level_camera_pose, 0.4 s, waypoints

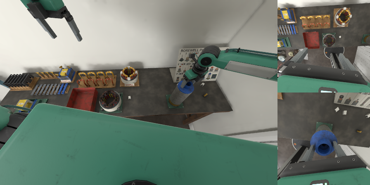R 311 482 342, 1 100 -1, 94 0 35, 64. L -307 217 400, 0 100 0, 98 0 -18, 110. Base. Camera 742, 0 86 50, 100 0 0
R578621335501600499594500535064 L423554350500600500598500482110 B500500500

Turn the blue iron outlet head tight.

R578621336501600499594500535047 L424554350500600500598500482110
